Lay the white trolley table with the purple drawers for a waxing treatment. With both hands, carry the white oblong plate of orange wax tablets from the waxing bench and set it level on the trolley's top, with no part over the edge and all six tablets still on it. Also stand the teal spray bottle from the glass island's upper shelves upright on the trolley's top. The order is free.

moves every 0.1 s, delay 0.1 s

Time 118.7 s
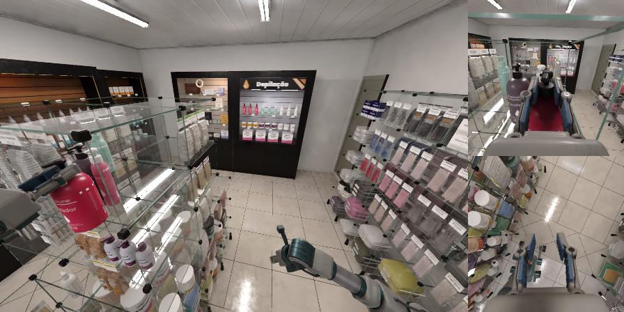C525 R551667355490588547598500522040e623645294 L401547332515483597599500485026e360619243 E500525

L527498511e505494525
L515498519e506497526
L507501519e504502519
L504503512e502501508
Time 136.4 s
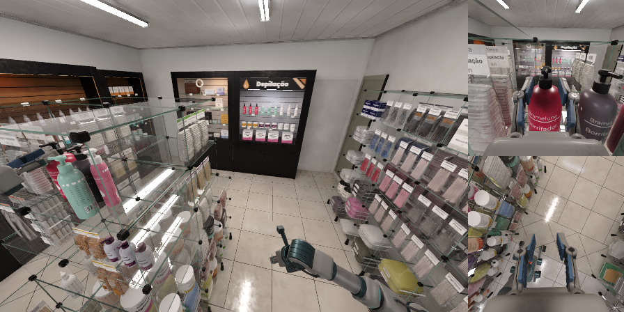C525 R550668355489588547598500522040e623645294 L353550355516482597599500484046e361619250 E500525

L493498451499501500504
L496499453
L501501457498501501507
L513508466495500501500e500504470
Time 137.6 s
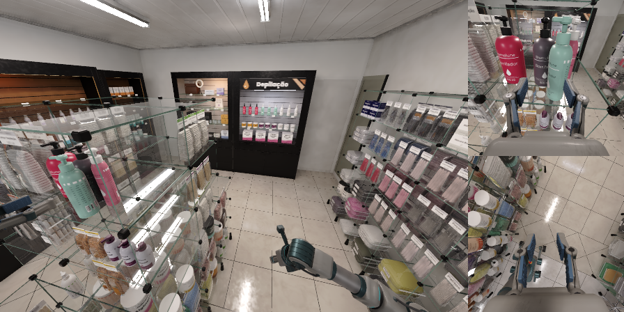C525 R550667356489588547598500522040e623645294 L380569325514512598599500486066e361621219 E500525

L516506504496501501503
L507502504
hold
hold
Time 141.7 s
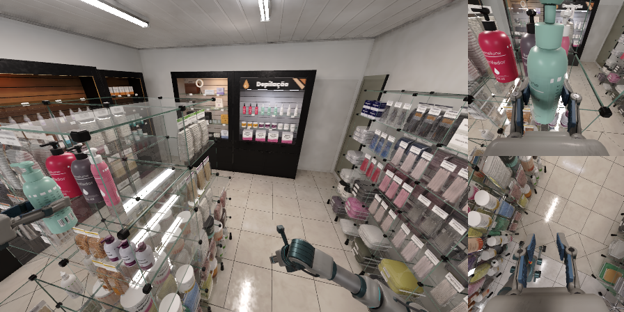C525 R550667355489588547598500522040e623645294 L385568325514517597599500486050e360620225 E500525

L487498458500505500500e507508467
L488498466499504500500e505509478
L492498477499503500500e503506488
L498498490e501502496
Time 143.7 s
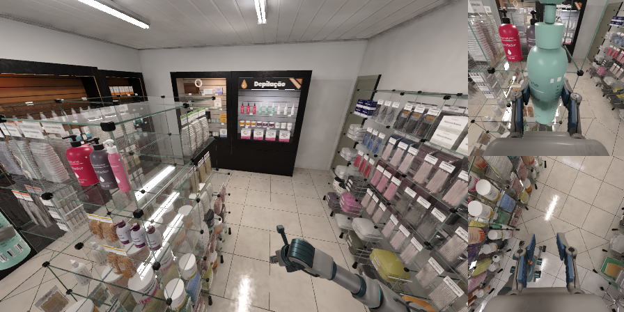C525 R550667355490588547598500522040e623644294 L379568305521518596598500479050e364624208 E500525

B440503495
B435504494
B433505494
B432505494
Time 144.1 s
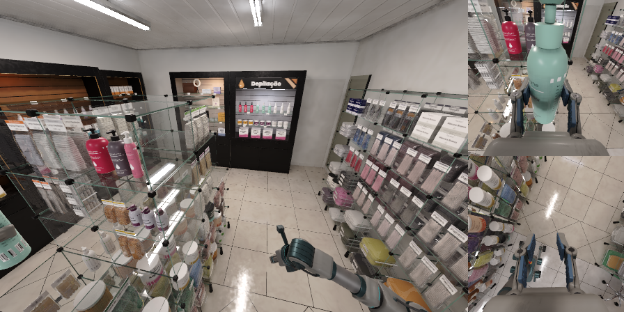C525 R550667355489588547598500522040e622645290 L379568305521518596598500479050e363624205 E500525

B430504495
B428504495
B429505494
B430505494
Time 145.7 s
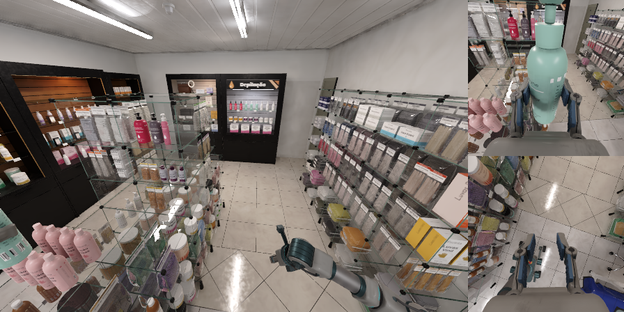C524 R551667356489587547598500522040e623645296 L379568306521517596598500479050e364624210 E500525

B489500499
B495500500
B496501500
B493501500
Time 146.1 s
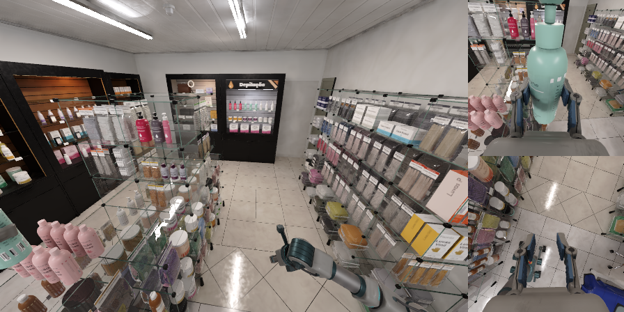C525 R551667356489587547598500522040e623645295 L379568306521517596598500479050e364624210 E500525

B488502499
B482502499
B476503499
B470504499
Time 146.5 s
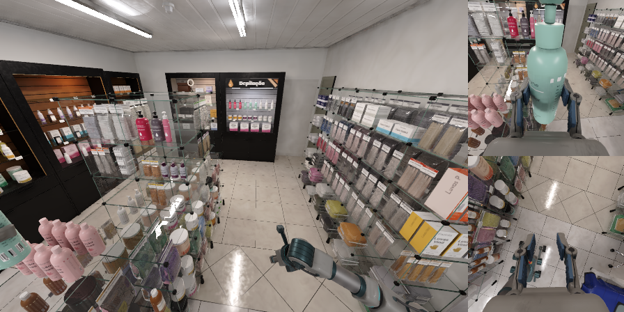C525 R550668355489588547598500522040e622645293 L379568305521518596598500479050e363624207 E500525

B466505498
B461505498
B456505498
B451506498
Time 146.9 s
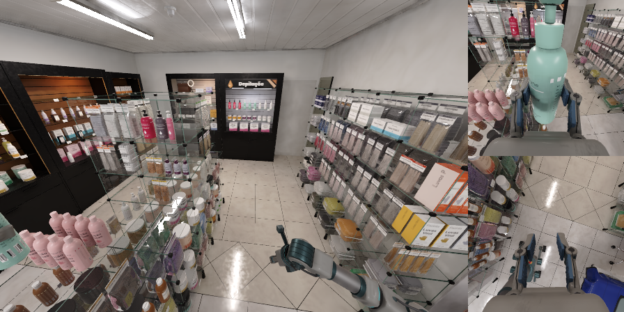C525 R550667355489588547598500522040e622645291 L379568305521518596598500479050e363624205 E500525

B448507498
B444507498
B441508497
B437508497
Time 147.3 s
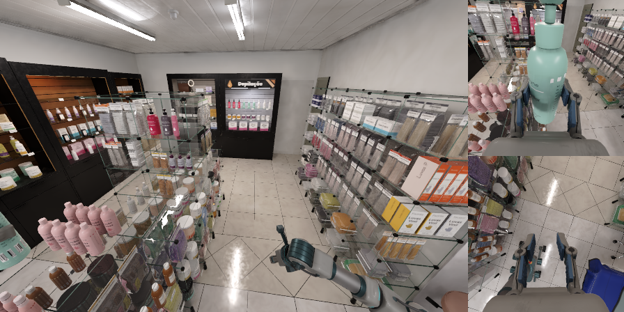C525 R550667355489588547598500522040e623645294 L379568305521517596598500479050e363624209 E500525

B435509497
B434509497
B431509497
B429509497
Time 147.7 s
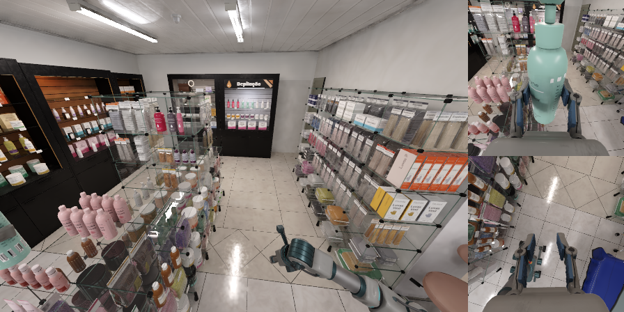C525 R550667356489588547598500522040e622645295 L379568305521517596598500479050e363624209 E500525

B428509497
B428509497
B427510497
B426510497
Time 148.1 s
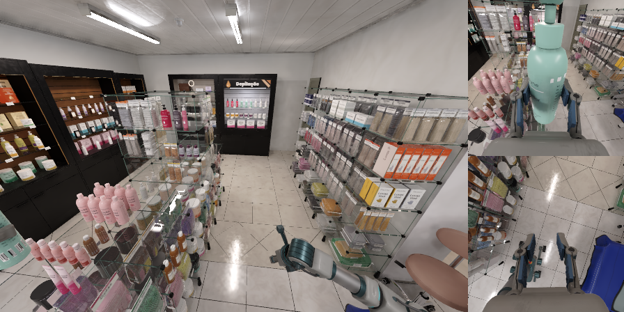C525 R550667356489588547598500522040e623645295 L379568306521517596598500479050e364624209 E500525

B427510496
B429509496
B430509497
B431509497
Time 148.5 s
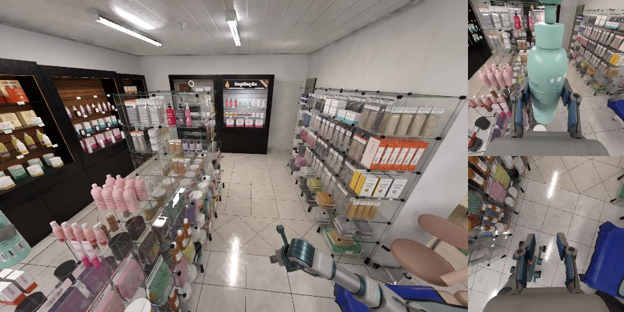C525 R550667356490587547598500522040e623645295 L379568306521517596598500479050e364624210 E500525

B435509497
B436508498
B439507498
B442507497
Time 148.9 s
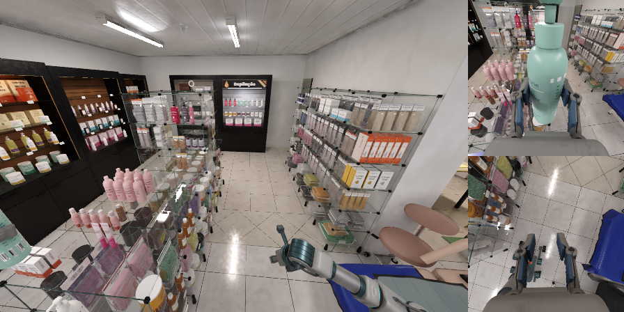C525 R550667356490587547598500522040e623645295 L379568306521517596598500479050e364624210 E500525

B447507497
B450507498
B455506498
B459506498
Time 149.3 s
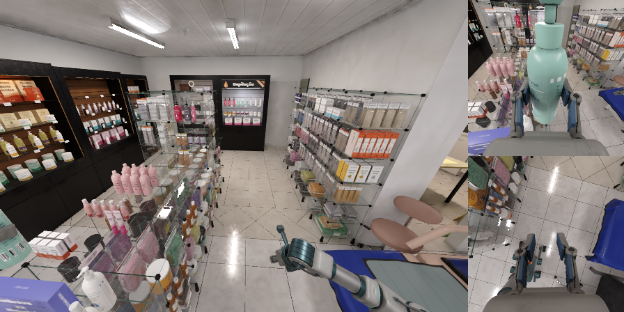C524 R550667356489587547598500522040e623645296 L379568306521517596598500479050e363624210 E500525

B463505499
B469504499
B474503499
B479503499
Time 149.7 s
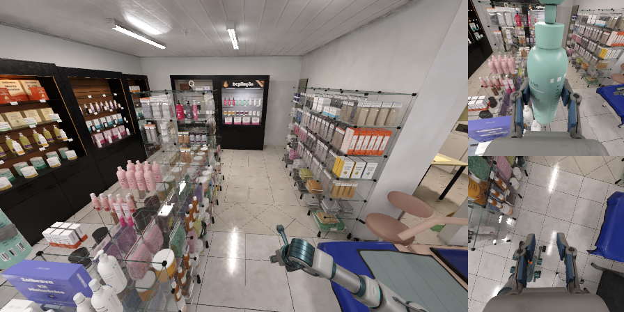C525 R551667356490587547598500522040e623645295 L379568306521517596598500479050e364624210 E500525

B483502499
B489501499
hold
B498500500
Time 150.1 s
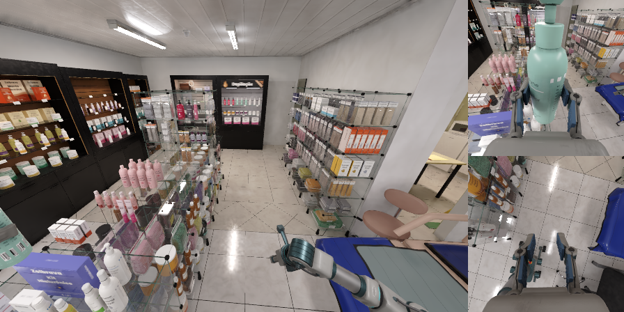C524 R551667356490587547598500522040e623645295 L379568306521517596598500479050e364624210 E500525

B494501500
B488502500
B483503499
B477503499
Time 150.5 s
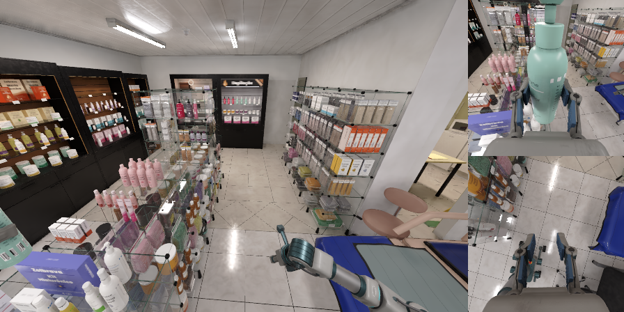C525 R550668355489588547598500522040e622645292 L379568305521518596598500478050e363624207 E500525

B471504499
B465505498
B461506498
B456506498
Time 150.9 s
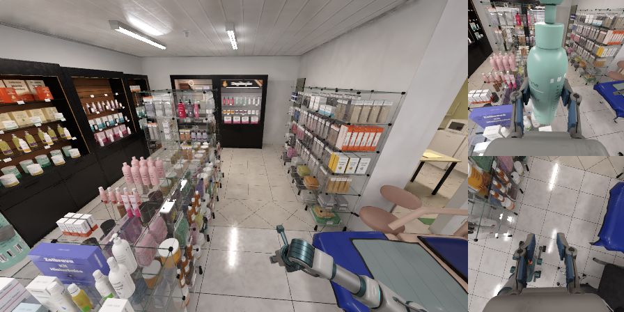C525 R550667355489588547598500522040e622645294 L379568305521517596598500479050e363624208 E500525

B452506498
B447507498
B443508497
B441508497
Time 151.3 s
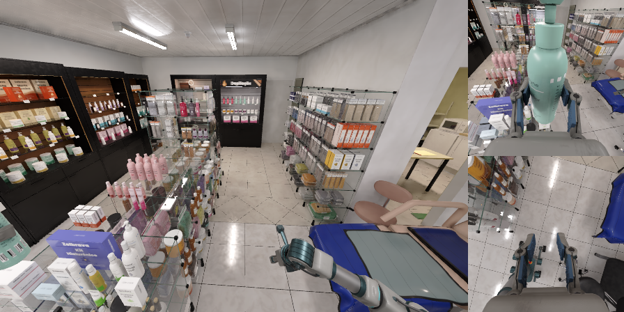C525 R550667355489588547598500522040e623645293 L379568305521518596598500479050e363624208 E500525

B438509498
B434510497
B433510497
B430509497
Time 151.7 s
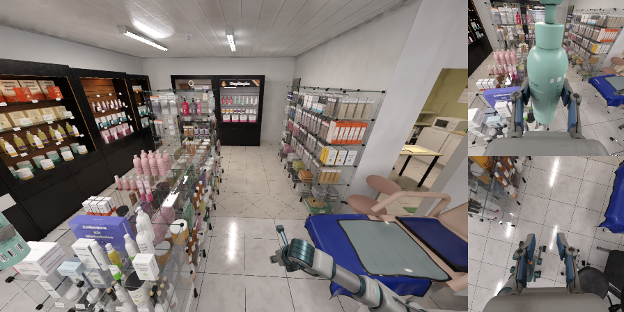C525 R550667355489588547598500522040e622645294 L379568305521517596598500479050e363624208 E500525

B429510497
B428510497
B428510497
B427510497
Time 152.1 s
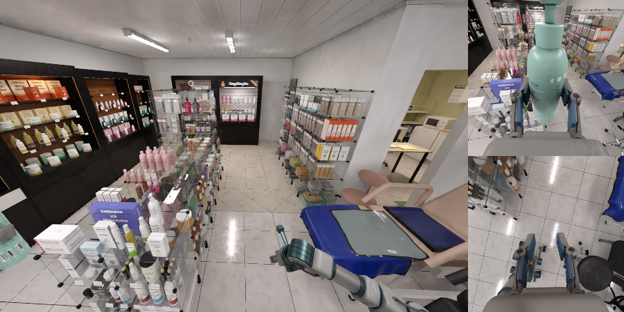C525 R550667356489588547598500522040e623645295 L379568306521517596598500479050e364624209 E500525

B428510497
B428510497
B431510497
B433510497
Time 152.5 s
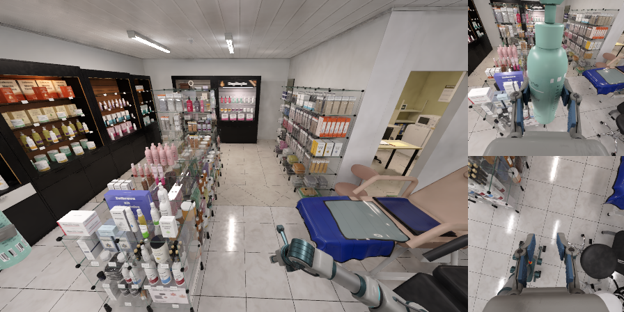C525 R550667356489587547598500522040e622645292 L379568306521517596598500479050e363624206 E500525

B433510497
B437509497
B440508497
B444508497
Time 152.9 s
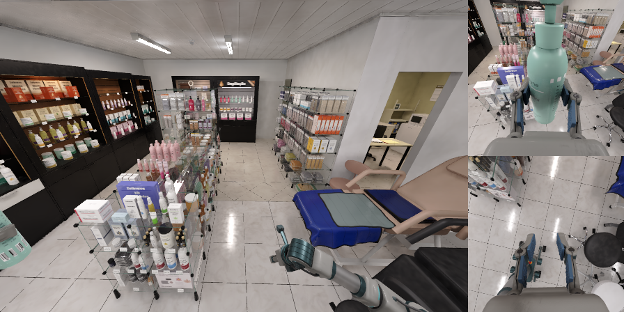C525 R550667356490588547598500522040e623645295 L379568306521517596598500479050e364624210 E500525

B447507498
B451506498
B455506498
B460506498
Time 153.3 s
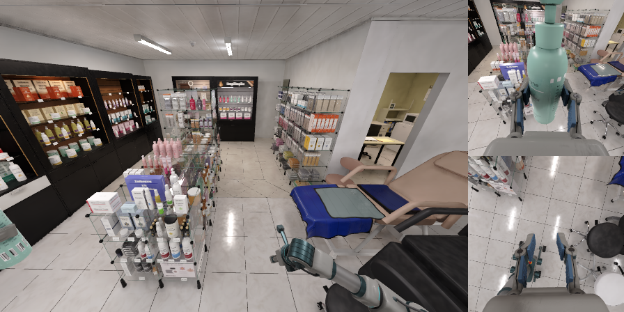C525 R551667356490588547598500522040e623645295 L379568306521517596598500479050e364624210 E500525

B465505498
B471504499
B475504499
B481503499
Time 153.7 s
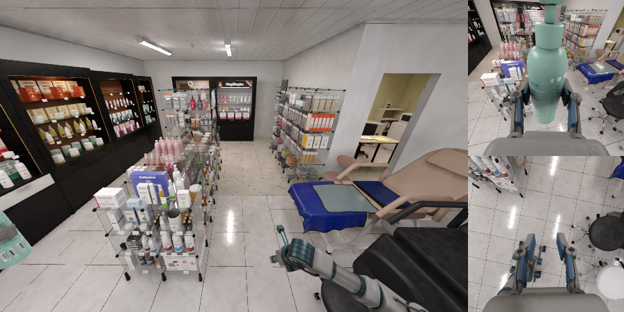C524 R551667356490587547598500522040e623645296 L379568306521517596598500479050e364624210 E500525

B487502499
B493501500
B497500500
B498497499
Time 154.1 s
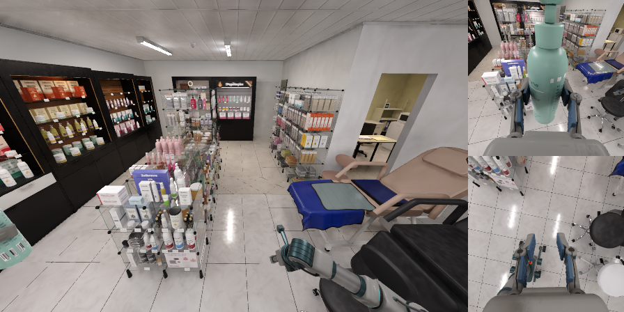C524 R551667356490587547598500522040e623645296 L379568306521517596598500479050e364624210 E500525

B497493497
B494490495
B491487493
B488483491
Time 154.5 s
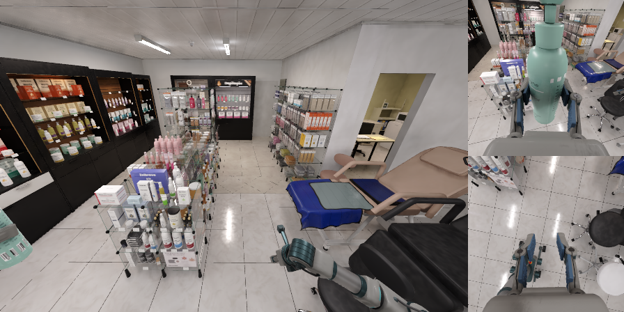C525 R552667355490588547598500522040e625645293 L380568306521518596598500478050e366624208 E500525

B486479489
B484476488
B482473486
B479470484
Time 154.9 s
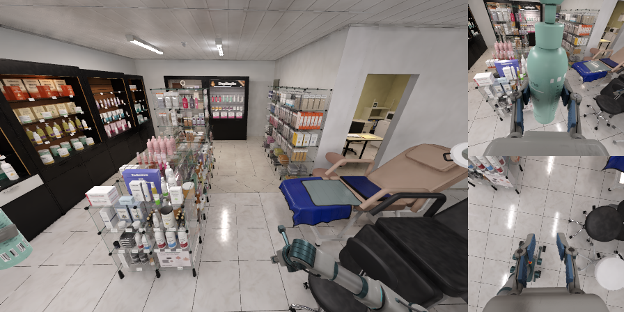C525 R552667355490588547598500522040e626645294 L380568305521517596598500479050e365624209 E500525

B477467483
B475464481
B473461479
B471458478
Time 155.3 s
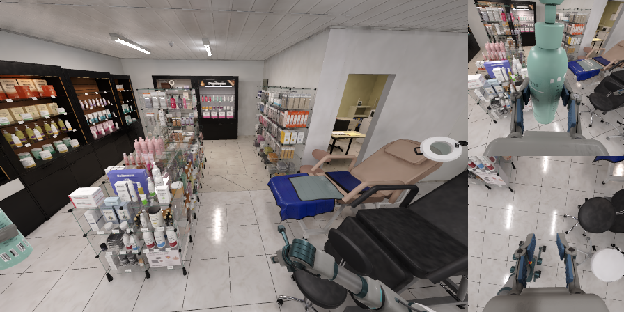C525 R552667355490588547598500522040e625645293 L380568305521517596598500479050e365624209 E500525

B469455477
B467452476
B467451475
B465449473
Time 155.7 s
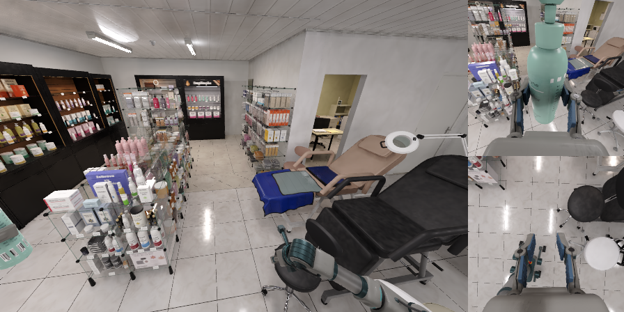C525 R552667355490588547598500522040e625645293 L380568305521517596598500478050e365624209 E500525

B463448472
B462446472
B461444471
B460443470
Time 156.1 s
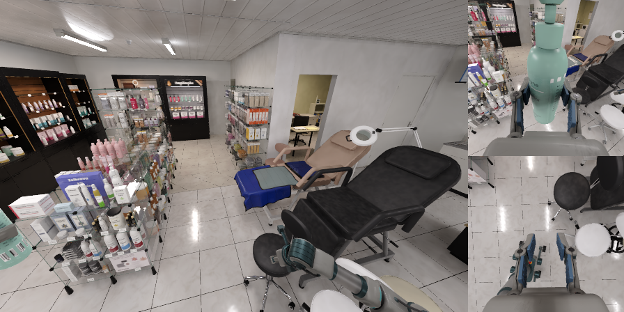C525 R551667355489588547598500522040e628645290 L380568305521518596598500478050e367624208 E500525

B458441469
B457440468
B458440469
B458440469
